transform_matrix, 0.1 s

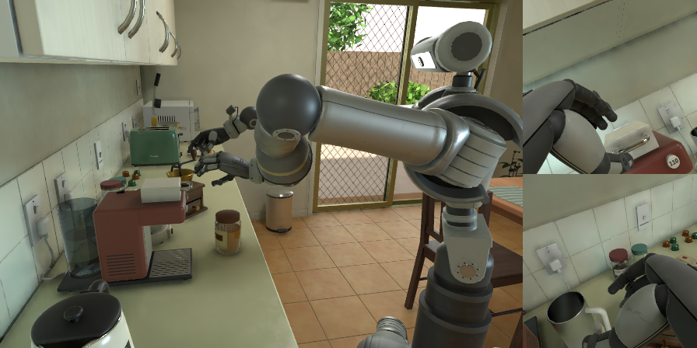R 790 19 1118, 19 76 -62, 97 -25 0, 35, tips 13 7 105, 12 72 105, 5 37 62, -8 34 55, -18 33 49. L 630 199 1113, 80 8 -59, -52 -38 -76, 37, tips 13 -15 104, 18 -65 106, 2 -65 105, -10 -72 103, -24 -65 92. Camera 172 880 1371, 40 -87 -30, -91 -42 1
right matrix: 0.156 0.968 0.195 0.790 0.596 -0.249 0.763 0.019 0.787 -0.003 -0.616 1.118; gripper: 0.035; thumb: 0.013 0.007 0.105; index: 0.012 0.072 0.105; middle: 0.005 0.037 0.062; ring: -0.008 0.034 0.055; little: -0.018 0.033 0.049
left matrix: 0.289 -0.525 0.801 0.630 -0.921 -0.380 0.083 0.199 0.261 -0.761 -0.593 1.113; gripper: 0.037; thumb: 0.013 -0.015 0.104; index: 0.018 -0.065 0.106; middle: 0.002 -0.065 0.105; ring: -0.010 -0.072 0.103; little: -0.024 -0.065 0.092

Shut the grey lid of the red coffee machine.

right matrix: 0.155 0.968 0.195 0.790 0.596 -0.250 0.763 0.019 0.788 -0.002 -0.616 1.118; thumb: 0.013 0.006 0.105; index: 0.013 0.072 0.105; little: -0.017 0.033 0.050
left matrix: 0.299 -0.553 0.777 0.587 -0.912 -0.405 0.063 0.185 0.280 -0.728 -0.626 1.124; gripper: 0.040; thumb: 0.013 -0.014 0.104; index: 0.018 -0.066 0.106; middle: 0.003 -0.066 0.105; ring: -0.010 -0.074 0.103; little: -0.023 -0.067 0.092
